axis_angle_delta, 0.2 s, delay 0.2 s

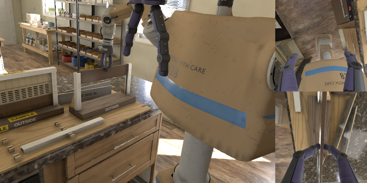R 63 -748 259, 3 -6 -100, 33 -94 7, 1, tips 0 -8 145, 0 9 146. L 276 64 524, 0 0 -100, 0 -100 0, 126, tips 0 75 146, 0 -74 147. Base. Camera 477 423 614, -45 -82 -37, -89 45 8

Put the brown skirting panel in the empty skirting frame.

right position: 0.1 -0.1 -7.9; rotation: -0.97 -0.23 0.09 0.3; gripper: 0.1; thumb: 0.0 3.0 -2.0; index: 0.0 -4.5 -3.6
left rotation: -0.43 -0.90 -0.05 0.1
base: 0.0 0.0 0.0
